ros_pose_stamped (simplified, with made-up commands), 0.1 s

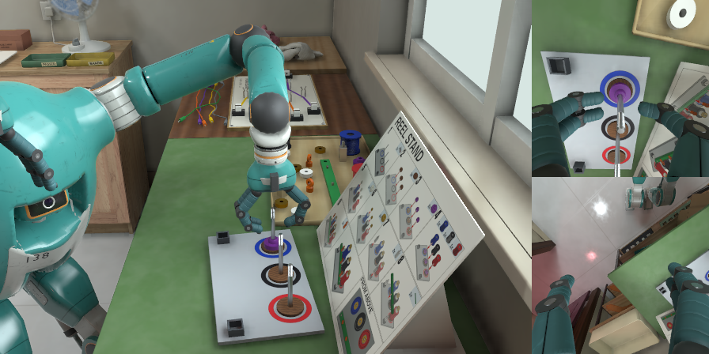R 379 -223 280, 0 0 -100, 0 100 0, 126, tips 0 -75 146, 12 74 147, -12 74 147. L 529 205 56, 1 0 -100, 75 66 1, 42, tips 0 31 129, 12 -28 131, -12 -29 131. Base. Camera 1009 -551 628, -49 74 -46, 84 54 -2
right_pose: {position: {x: 0.3787, y: -0.2227, z: 0.2800}, orientation: {x: 0.000, y: 1.000, z: 0.000, w: 0.001}}
right_gripper: {position: 0.1261}
right_thumb: {thumb_x: 0.0000, thumb_y: -0.0749, thumb_z: 0.1456}
right_index: {index_x: 0.0115, index_y: 0.0736, index_z: 0.1467}
right_middle: {middle_x: -0.0115, middle_y: 0.0736, middle_z: 0.1467}
left_pose: {position: {x: 0.5294, y: 0.2051, z: 0.0560}, orientation: {x: 0.414, y: 0.910, z: 0.004, w: 0.006}}
left_gripper: {position: 0.0420}
left_thumb: {thumb_x: 0.0000, thumb_y: 0.0308, thumb_z: 0.1295}
left_index: {index_x: 0.0115, index_y: -0.0280, index_z: 0.1308}
left_middle: {middle_x: -0.0115, middle_y: -0.0287, middle_z: 0.1313}
base: {forward: 0.0000, left: 0.0000, turn_left: 0.000}

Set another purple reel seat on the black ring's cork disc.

right_pose: {position: {x: 0.3786, y: -0.2227, z: 0.2800}, orientation: {x: 0.000, y: 1.000, z: 0.000, w: 0.001}}
left_pose: {position: {x: 0.5294, y: 0.2061, z: 0.1010}, orientation: {x: 0.414, y: 0.910, z: 0.004, w: 0.006}}
left_gripper: {position: 0.0435}
left_thumb: {thumb_x: 0.0000, thumb_y: 0.0307, thumb_z: 0.1295}
left_index: {index_x: 0.0115, index_y: -0.0290, index_z: 0.1307}
left_middle: {middle_x: -0.0115, middle_y: -0.0298, middle_z: 0.1312}
base: {forward: -0.0001, left: 0.0000, turn_left: 0.000}
